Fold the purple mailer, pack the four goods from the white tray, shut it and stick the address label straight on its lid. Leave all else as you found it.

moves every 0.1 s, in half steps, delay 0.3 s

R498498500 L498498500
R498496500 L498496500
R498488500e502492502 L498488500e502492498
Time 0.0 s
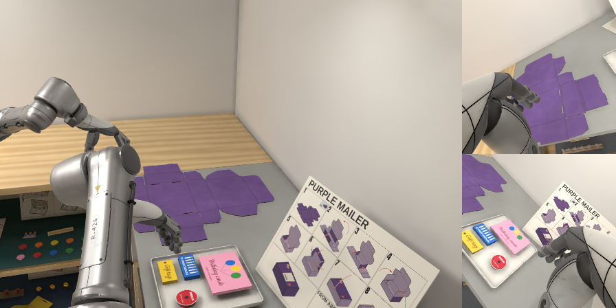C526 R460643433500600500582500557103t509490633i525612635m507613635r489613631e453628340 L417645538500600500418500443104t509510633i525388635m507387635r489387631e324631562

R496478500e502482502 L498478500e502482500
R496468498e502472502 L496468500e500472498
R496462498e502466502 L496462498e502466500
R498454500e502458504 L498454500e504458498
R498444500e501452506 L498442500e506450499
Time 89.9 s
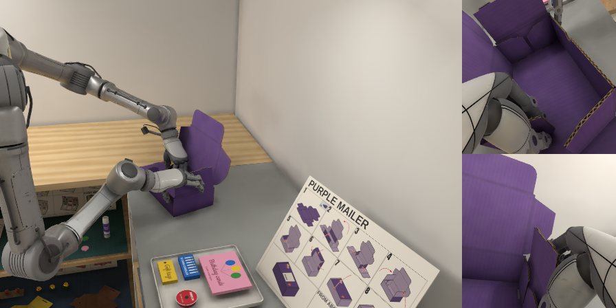C526 R468685566532582547589457513096t509495634i524609636m506607635r489606631e391670462 L452702619486599500435491575000t517461634i525448634m506446633r489444630e365619652

R511498505494492497500t500499500i501502499m500503500r500505500 Lt502483494
R507498509490492497500t500497500m500504500r500507500 Lt502483494
R498498514486494498500i501504499m500504500 Lt502483494
R494498515484494498500m500502500 Lt502483494
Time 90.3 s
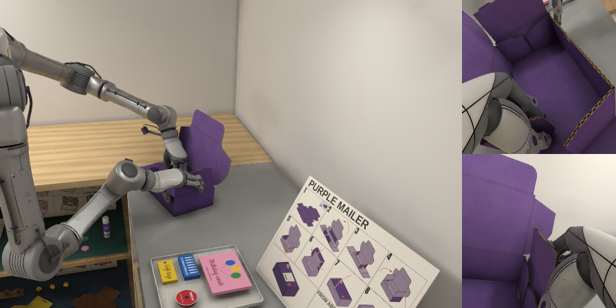C526 R469685566532582547589457515096t509495634i524608636m506606635r489604631e392670462 L452702619486599500435491575000t517461634i525448634m506446633r489444630e365619652

R496498516486494498500t500501500i501506498m500499500r500499500 Lt502483494
R496502516488492501500t500506502i501500500m500497500r500496500 Lt502483494
R498502514490492501500t500508502i500498501m500497500r500495500 Lt502483494
R498504514489492505500t500509502i501497501m500496500r500496500 Lt502483494
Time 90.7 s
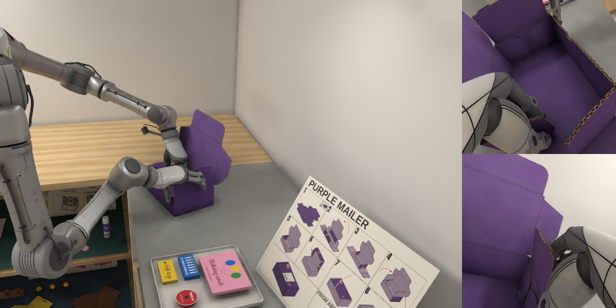C526 R469684568532586541587457523103t509490633i524609636m506611635r489611631e397670463 L452702619486599500435491575000t517461634i525448634m506446633r489444630e365619652

R500506514489490507500t500507502m500498500r500497500 Lt502483494
R500506514489490509500t500505501i501498500 Lt502483494
R501508512487490508500t500503501i501499500 Lt502483494
R503510510487492507500t500502501i501501500m500501500 Lt502483494
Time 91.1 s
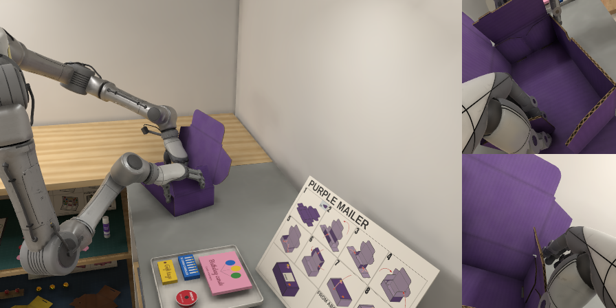C526 R468685570529589536586460530101t509492634i523610636m506607635r489606631e401669465 L452702619486599500435491575000t517461634i525448634m506446633r489444630e365619652

R503510506485492506500 Lt502483494
R503510504485492506500t500502500 Lt502483494
R505508505485492506500t500501500 Lt502483494
R502504500483492510500 Lt502483494
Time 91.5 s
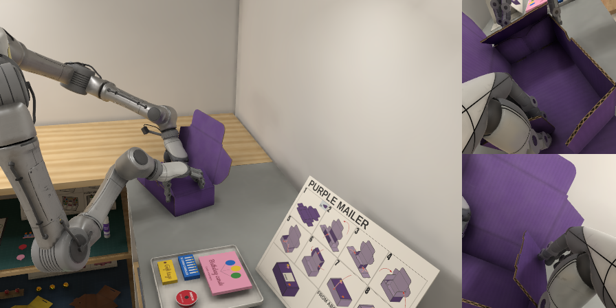C526 R468685571523593530586466539098t509492634i524606637m506606635r489604631e407668466 L452702619485599500435491575000t517461634i525448634m506446633r489444630e366619652

R497498496482490514500i501502499e542486505 Lt502483494
R495494491480488518500 Lt502483494
R495494489478486519500i501500500r500499500 Lt502483494
R499492490478482519500 Lt502483494
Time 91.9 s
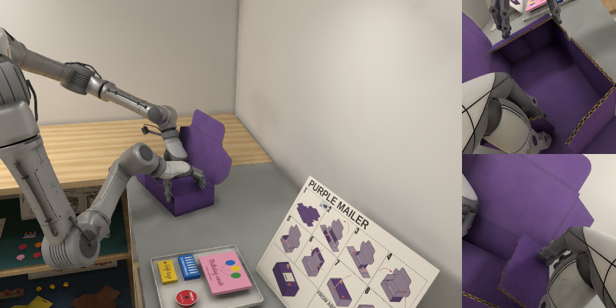C526 R468686572518596521585474546101t509491633i524609636m506608635r489604631e412666468 L452702619485599500435491575000t517461634i525448634m506446633r489444630e366619652

R501490488478478519500t500499500m500500501r500507500 Lt502483494
R503490490480476520500t500499500 Lt502483494
R503492492482480518500 Lt502483494
R503498494489488511500 Lt502483494
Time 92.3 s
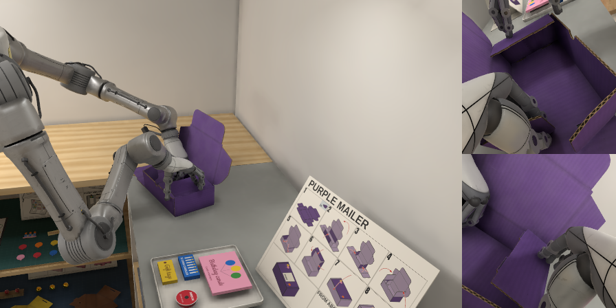C526 R467685570507599511582489556102t509492633i524610635m506611635r489604631e422663469 L452702619485599500435491575000t517461634i525448634m506446633r489444630e365619652

R500502498493494505500 Lt502483494
Rm501496501 Lt502483494
Lt502483494
R498506500500502502500m501495501 Lt502483494
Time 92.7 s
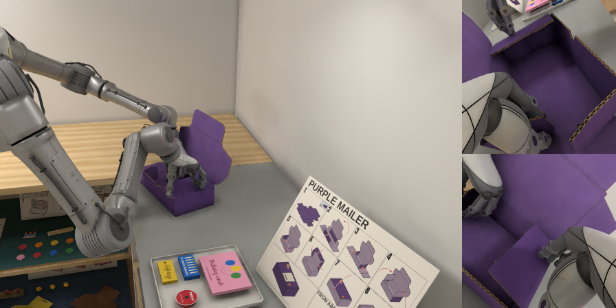C526 R467682567495600498573505568103t509491633i525611635m506613635r489611631e431658470 L452702619485599500435491575000t517461634i525448634m506446633r489444630e365619652

R498510502506504497500i501500499 L494524503t502483494
R498512504513508490500i501500499 Lt502483494
R495516505518510486500i501501499m501496500 Lt502483494
R495516505520512484500i501504498 Lt502483494
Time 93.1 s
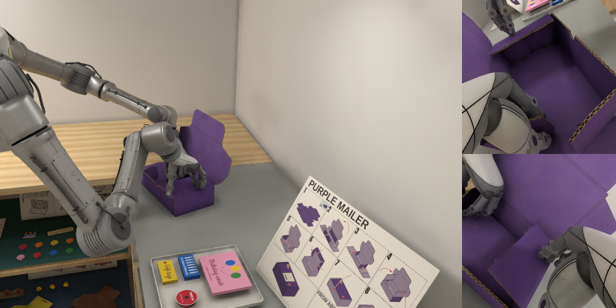C526 R467682567494600497573506568103t509491633i525611635m506613635r489611631e431658470 L452702619485599500435491575000t517461634i525448634m506446633r489444630e365619652

R497514508520512484500i501506497m501499500 Lt502483494
R497512510520510484500i501508496m500502500 Lt502483494
R499512510516508488500i501510496m499503500 Lt502483494
R501512510511508489500i501510495 Lt502483494
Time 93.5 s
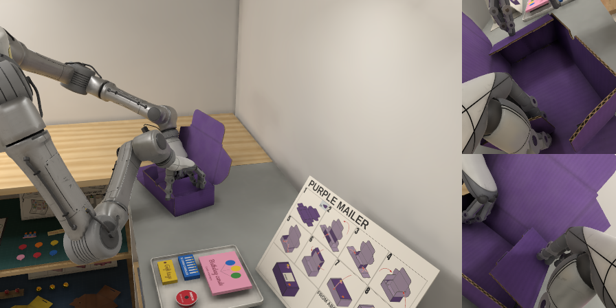C526 R467684568504599509577491563099t509491633i525607636m507608636r489611631e423662467 L452702619485599500435491575000t517461634i525447634m506446633r489444630e365619652

R505510513509506491500i501509495 Lt502483494
R504508515509502493500i501508496 Lt502483494
R504506515504498497500i501505497 Lt502483494
R500506514500492500500t500503501i500498502 Lt502483494
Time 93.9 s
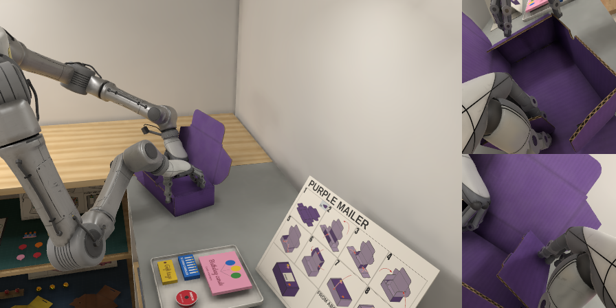C526 R467685570514597520580477556103t509491633i525612635m507610636r489611631e415665465 L452702619485599500435490575000t517461634i525447634m506446633r489444630e365619652

R498506514498488502500i499492504m501501500 Lt502483494
R496506514496488502500t501506502i499491504m502500500 Lt502483494
R497506512496488502500 Lt502483494
R495506511496488503500t501507502i500497501e529490497 Lt502483494
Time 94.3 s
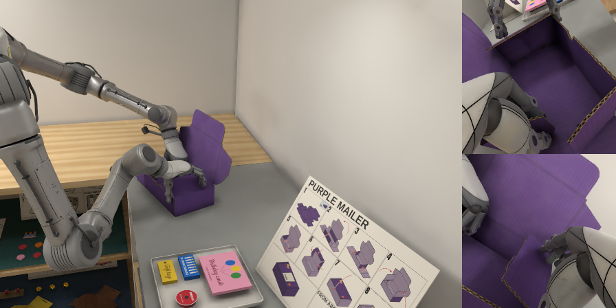C526 R468686572518596523578472556103t508488632i526620631m505611635r489611631e414666465 L452702619485599500435490575000t517461634i525447634m506446633r489444630e366619652

R495504511494488503500m501498501 Lt502483494
R495504511492490503500t501506502 Lt502483494
R495506511492490503500m501497501 Lt502483494
R495506511491492505500 Lt502483494
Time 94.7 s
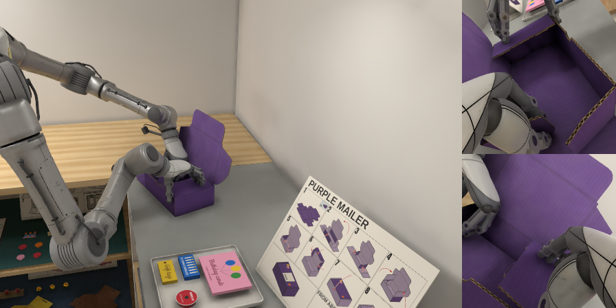C526 R467687574515597521574475563103t509490633i525611635m506613635r489611631e418664465 L452702619485599500435491575000t517461634i525447634m506446633r489443630e366619652

R497506510489494507500m501496500 Lt502483494
R497508508489496507500t501505501 Lt502483494
R499508508489498507500m501496500 Lt502483494
R499508508487498507500 Lt502483494
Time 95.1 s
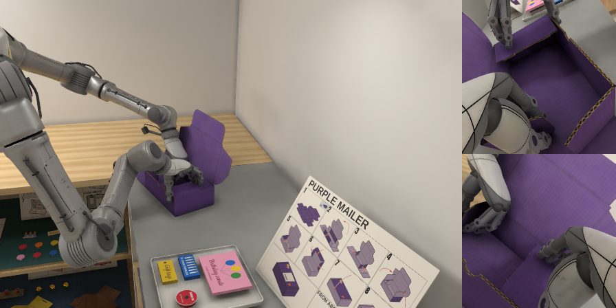C526 R466688575512598516569480569103t509492634i525610635m507612635r489611631e423662466 L452702619485599500435490575000t517461634i525447634m506446633r489443630e365619652

R499508506489498507500t500502501m500498501 Lt502483494
R500508504489500509500 Lt502483494
R500510504489500511500m499501500 Lt502483494
R500512504491500511500t500501501m499502500r500497501 Lt502483494
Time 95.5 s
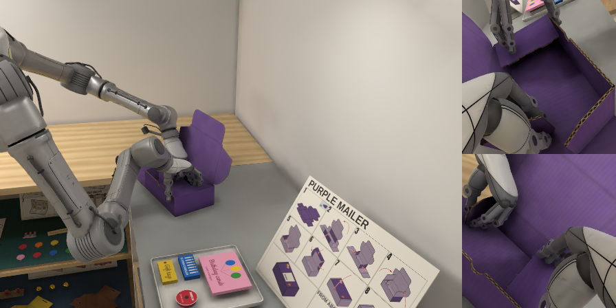C526 R465689576508599509569489572100t509494634i525610635m508609635r489612631e426661470 L452702619485599500435490575000t517461634i525447634m506446633r489443630e365619652

R502512502491500511500r500496501 Lt502483494
R502512500489500511500r500495501 Lt502483494
R502512500489502511500t500503501r499494502 Lt502483494
R502512500491504511500r499494502 Lt502483494
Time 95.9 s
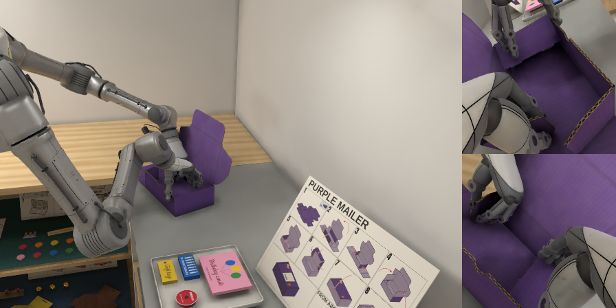C526 R464690577502600502568497573101t509493634i525610635m507609636r489614630e429660473 L452702619485599500435490575000t517461634i525447634m506446633r489443630e366619652

R500514498491504511500r498494502 Lt502483494
R500512498491502511500r498494501 Lt502483494
R500508498493502507500 Lt502483494
Rt500500499r498495501 Lt502483494
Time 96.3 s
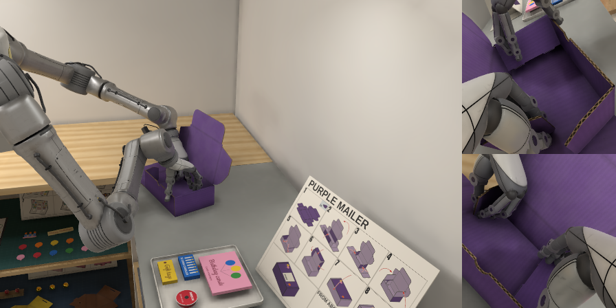C526 R464691576496600495569506572101t509493634i525610635m507610636r490613631e431658476 L452702619485599500435491575000t517461634i525447634m506446633r489443630e366619652

Rt500499500 Lt502483494
Rt500499500 Lt502483494
Rt500498500r498497501 Lt502483494
R500504496500500500500 Lt502483494
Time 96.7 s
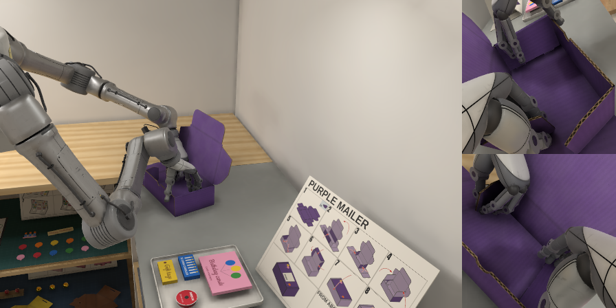C526 R464692576492599491569512572100t509494634i525610635m507610636r489610631e432658479 L452702619485599500435491575000t517461634i525447634m506446633r489443630e365619652

R497504488502492500500 Lt502483494
R492504479502484498500 Lt502483494
R489504475504480498500 Lt502483494
R489504473504478498500r499497501 Lt502483494
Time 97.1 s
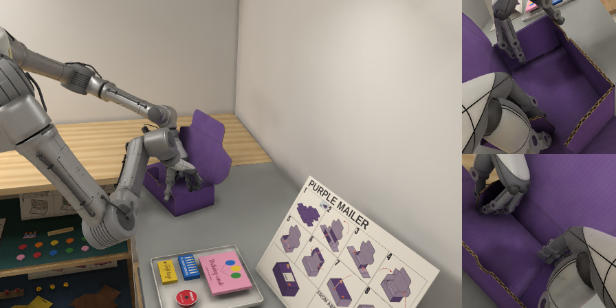C526 R464692576492599491568512572102t509491634i525610635m507610636r489611631e432658478 L452702619485599500435491575000t517461634i525447634m506446633r489443630e365619652

R497504475502472498500 Lt502483494
R507504477502468498500 Lt502483494
R511502479502464500500 Lt502483494
R513502479502464500500 Lt502483494
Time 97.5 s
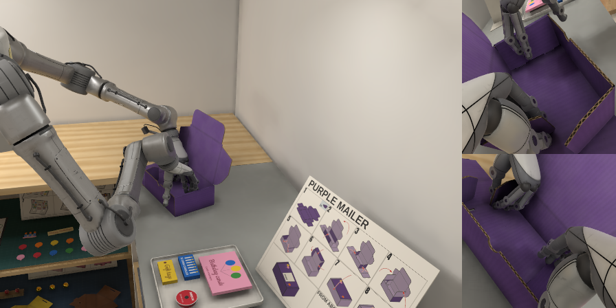C526 R462693572495600493558509581102t509492634i525610635m507610636r488611631e433657470 L452702619485599500435490575000t517461634i525447634m506446633r489443630e365619652

R516502482502462500500 Lt502483494
R520502484500462500500 Lt502483494
R524502489500462502500 Lt502483494
R521502490500466502500e548454490 Lt502483494
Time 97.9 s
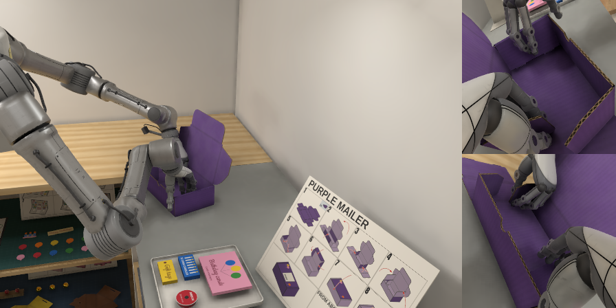C526 R463693567498600493535507593102t509492634i525610635m507610636r488612631e439652462 L452702619485599500435490575000t517461634i525447634m506446633r489443630e365619652

R515500494500478502500 Lt502483494
R508500497 Lt502483494
Rr499497500 Lt502483494
Lt502483494
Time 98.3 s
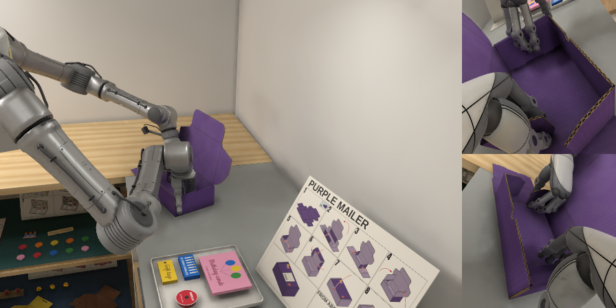C526 R467694565500600493509507599102t509492634i525610635m507610636r488611632e448644458 L452702619485599500435490575000t517461634i525447634m506446633r489443630e365619652

R504502500500500500500t500502500i500499500r500499500 Lt502483494
R510502501500488500500t501505500i500496500m500496499r500501500 Lt502483494
R516500500500476500500t501508500i500492500m500493500 Lt502483494
R520500500500470500500t502509500i500491500m500490500 Lt502483494
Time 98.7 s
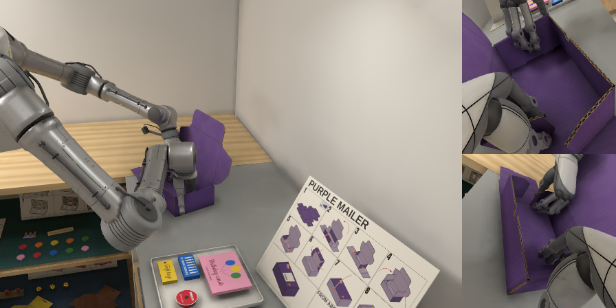C526 R468693564499600493505507600102t509492634i525610635m507610636r489611631e450642458 L452702619485599500435490575000t517461634i525447634m506446633r489443630e365618652

R522502503500468500500t502510500i500490500m500495500 Lt502483494
R520502504500466500500t502510500i500490500m499501500 Lt502483494
R519502506500466500500t502511500i500489500m499502500 Lt502483494
R517502506500468500500t502511500i500502500 Lt502483494
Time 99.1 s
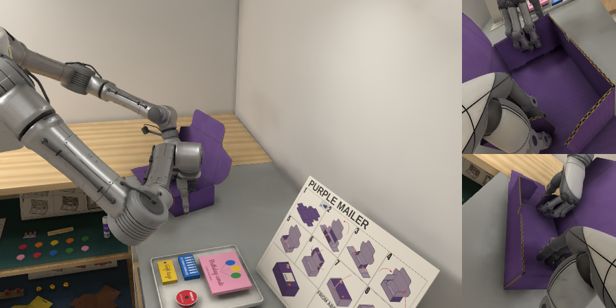C526 R470693564501600493490507599087t510500634i525602636m507605635r489612631e454637458 L452702619485599500435490575000t517461634i525447634m506446633r489444630e365618652

R517502506500466500500t502511500 Lt502483494
R517502506500466500500t502510500 Lt502483494
R515502508500468500500t501508500 Lt502483494
R509504511500480500500t501507500i499500500 Lt502483494
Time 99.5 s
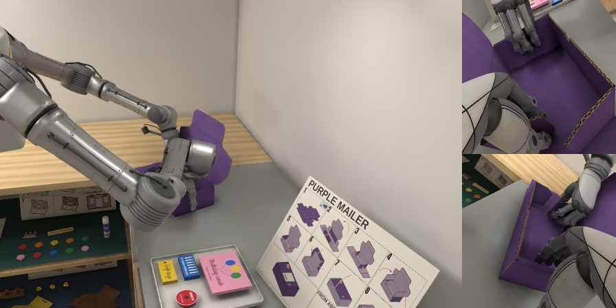C526 R473694565502600494467507594071t512513634i526596636m506606635r489612631e460631463 L452702619485599500435490575000t517461634i525447634m506446633r489443630e365618652

R503506510t499498500i499497500m500499500r500499500 Lt502483494
R499508510498500500500t499500499i499495500m500498500 Lt502483494
R497508508t499501499i500494500m500496500r500498500 Lt502483494
R497510508t500503499 Lt502483494
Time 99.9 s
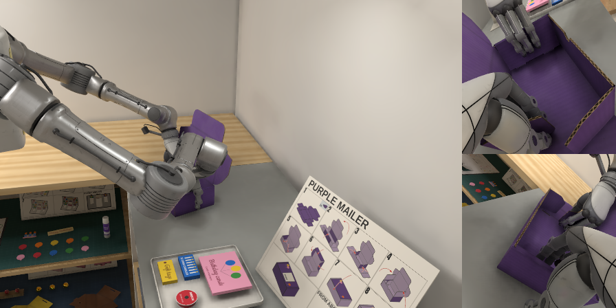C526 R476694567503600495447506585063t514524634i525601635m506606635r489612631e464627468 L452702619485599500435490575000t517461634i525447634m506446633r489443630e365618652

R499510506t500502500i500496501 Lt502483494
R499508506t500502500i500496501m500498500r500498500 Lt502483494
R497508506t499502500m500498500 Lt502483494
R497508508498500498500t499501500 Lt502483494
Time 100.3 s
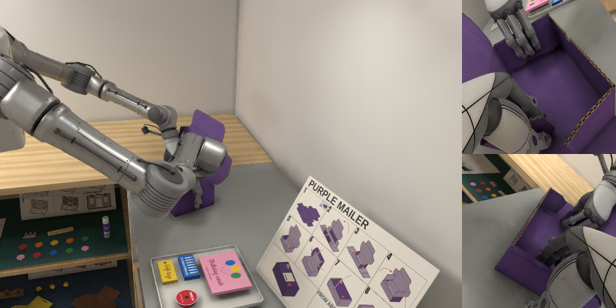C526 R475696568503600494447507585059t514525633i525597635m506603635r489610631e464628470 L452702619485599500435490575000t517461634i525447634m506446633r489443630e365618652

R497508508496500498500t499501500i500497500m500499500r500498500 Lt502483494
R499508508t499501500m500499500 Lt502483494
R499508506t499502500m500499500 Lt502483494
Rt499502500i499498500m500498500r500498500 Lt502483494
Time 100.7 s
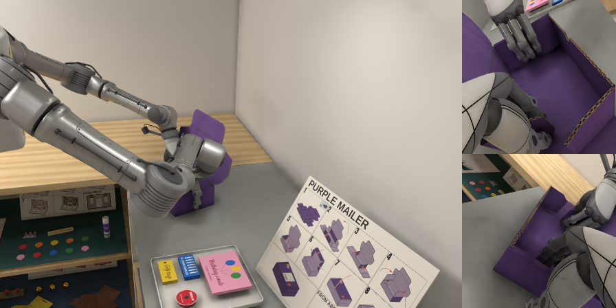C526 R475697569503600494447507585055t515526633i525595636m506601635r489608631e463629472 L452702619485599500435490575000t517461634i525447634m506446633r489443630e365618652

Rt499502500i499497500 Lt502483494
Rt499502500 Lt502483494
Rt499502500i500497500m500499500r500498500 Lt502483494
Rt499502500i500496500m500498500 Lt502483494
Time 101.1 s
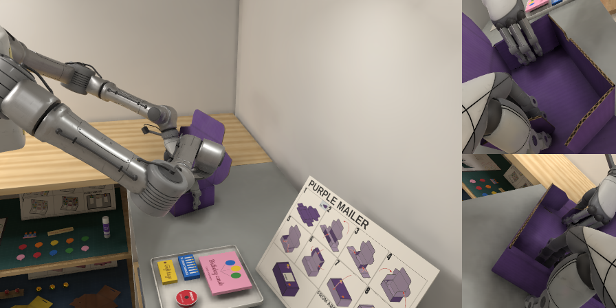C526 R475698570504600493447508585052t515528633i525593636m506599635r489606631e463629473 L452702619485599500435490575000t517461634i525447634m506446633r489443630e365618652

Rt499501500 Lt502483494
R502502500502500500500t499501500i500496500m500498500r500498500 Lt502483494
R504500500507498505500t499501500i500496500 Lt502483494
R506500501511496507500t500502500i500496500m500498500 Lt502483494
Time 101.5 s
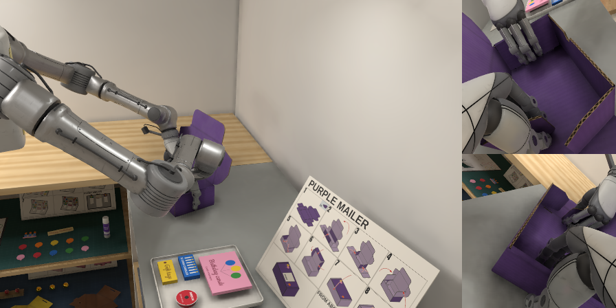C526 R475698570504600493447508585049t515530633i525592636m506598635r489604631e463629473 L452702619485599500435490575000t517461634i525447634m506446633r489443630e365618652

R508502501515496510500r500498500 Lt502483494
R508504501517496512500i499495500 Lt502483494
R510502501519496512500t500502500m500499500 Lt502483494
R510502501519496512500t499502500m500499500r500498500 Lt502483494
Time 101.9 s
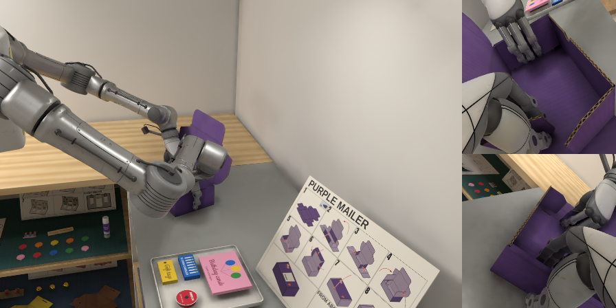C526 R475698571501600497446503584046t515531634i525591636m506596635r489602631e463630472 L452702619485599500435490575000t517461634i525447634m506446633r489444630e365618652

R508502499517496512500t500502499i500496499m500498499 Lt502483494
R506502499513496510500t500501499i500495499 Lt502483494
R506502501511496507500t499501499m500498500r500498500 Lt502483494
R504502502507498505500t499502500i500495500 Lt502483494
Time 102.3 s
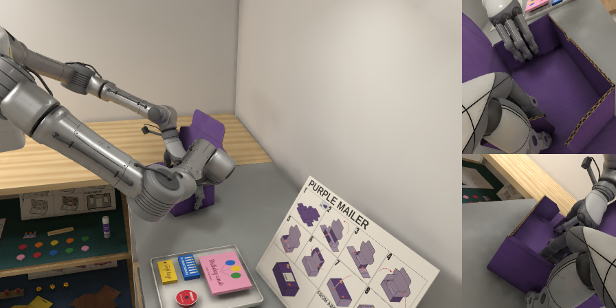C526 R476699571494599509444490582043t516533634i525589636m506594635r489601631e461632471 L452702619485599500435490575000t517461634i525447634m506446633r489443630e365618652

Rt500503499i499495500r500498500 Lt502483494
Rt500504499i499494500m500498500r500498500 Lt502483494
Rt500505499i499493500m500498500r500498500 Lt502483494
Rt500505499m500498500r500497500 Lt502483494
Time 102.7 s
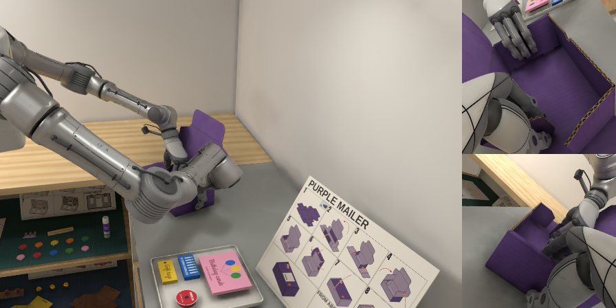C526 R477699572487597518443477579039t516535633i525588635m506592635r489598631e460633472 L452702619485599500435490575000t517461634i525447634m506446633r489443630e365618652

Rt500506498i500493499m500497499 Lt502483494
Rt500508498i500492499m500497500r500497500 Lt502483494
Rt500509498i499492499m500497500r500497500 Lt502483494
Rt500510497i499492499m500497500r500497500 Lt502483494
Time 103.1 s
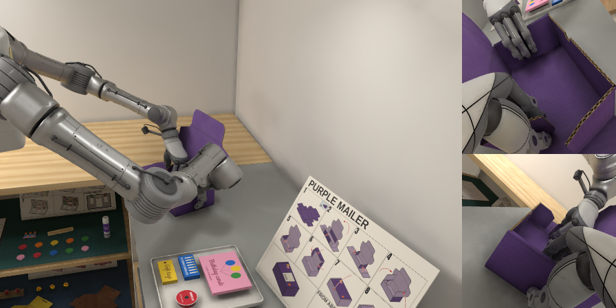C526 R477699572487597518443477579033t517538632i525585636m506590635r489596631e460633472 L452702619485599500435490575000t517461634i525447634m506446633r489444630e365618652

R502500500t500511497i499492499m500497500r500497500 Lt502483494
Rt500512496i500492499m500497500r500497500 Lt502483494
Rt500513495i500491498m500497499r500497500 Lt502483494
Rt500514495i499490498m500496499r500497500 Lt502483494
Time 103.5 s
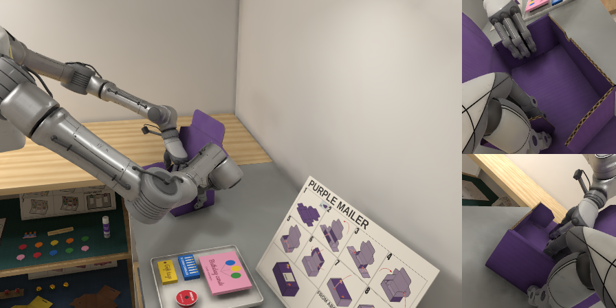C526 R477699571487597518443477579027t517540632i525581635m506587635r489592631e460633472 L452702619485599500435490575000t517461634i525447634m506446633r489444630e365618652

Rt500515494i499489498r500497500 Lt502483494
Rt500516494i499488498r500497500 Lt502483494
Rt500518493i499487498m500498500r500496500 Lt502483494
Rt501519492 Lt502483494
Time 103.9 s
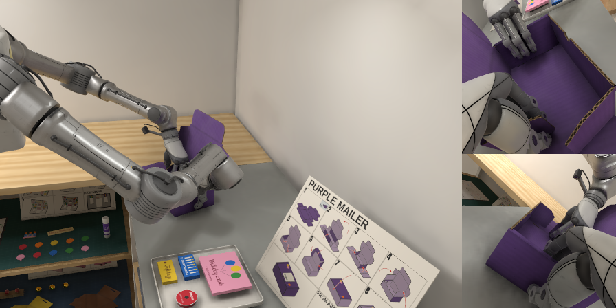C526 R478699571487597518443477579023t517542632i525580635m506583634r489589631e460633472 L452702619485599500435490575000t517461634i525447634m506446633r489444630e365618652

Rt501520492i499486497m500497500r500496500 Lt502483494
Rt501521491i499484496r500496500 Lt502483494
Rt501522490m500496499r500496500 Lt502483494
Rt501523489i498483496r500496500 Lt502483494
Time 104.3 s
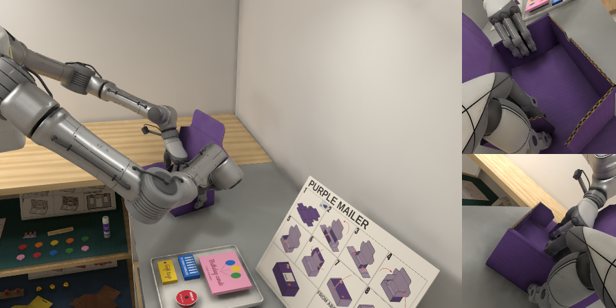C526 R478699571487597518443477579021t517543632i525580635m506581634r489584631e460633472 L452702619485599500435490575000t517461634i525447634m506446633r489444630e365618652

Rt501524489i498483496m500496499r500496500 Lt502483494
R498498502505500505500t501525488i498482496r500496499 Lt502483494
R498498502511500507500t501526487r500496499 Lt502483494
R498496500515500510500t502528487i498481495m500496499 Lt502483494
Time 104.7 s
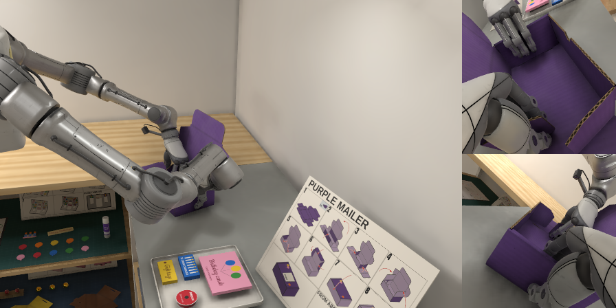C526 R478699571487597518443477579019t518543632i525579635m506579634r489579631e460633472 L452702619485599500435490575000t517461634i525447634m506446633r489444630e365618652

R496496500515500512500t502529486m500495499 Lt502483494
R496496502515500512500t502529486i498480495r500496500 Lt502483494
R496496503513500508500t501528485i498480494 Lt502483494
R497496506507500505500t501528485r500496500 Lt502483494
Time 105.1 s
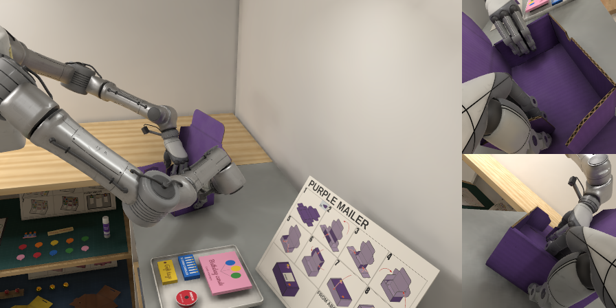C526 R478699571482595525445469577017t518544632i525578635m506579634r489578631e459635471 L452702619485599500435490575000t517461634i525448634m506446633r489444630e365618652

Rt501528485i499483495 L494524501t502483494
Rt501529485i499482494m500496499r500496499 Lt502483494
Rt501529485r500496499 Lt502483494
Rt501529485 Lt502482494
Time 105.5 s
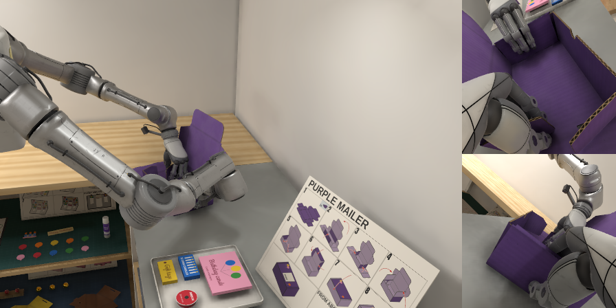C526 R477699570478592531446461575012t518547631i524574635m506576634r489575631e457637471 L452702619486599500435491575000t517461634i525448634m506446633r489444630e365618652

Rt501529485 Lt502482495
Rt500529484i498484495 Lt502482494
Rt500529484r500497500 Lt502482494
Rt500528484 Lt502482494
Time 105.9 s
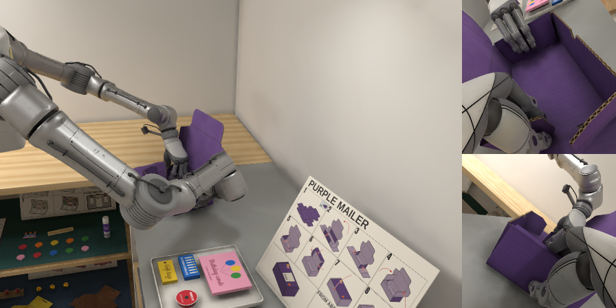C526 R478699570478592531446462575010t518547631i525573634m506574633r489573631e457637471 L452702619486599500435491575000t517461634i525448634m506446633r489444630e365618652

R493496509498500498500t500528484 Lt502483494
R493496509493502495500t500528484r499500500 Lt502483494
R491496511489502493500t500528484r500501500 Lt502482494
R491498511487500492500t500528485 Lt502482494
R491498511487500490500t499528485r500498499e514484504 Lt502482494
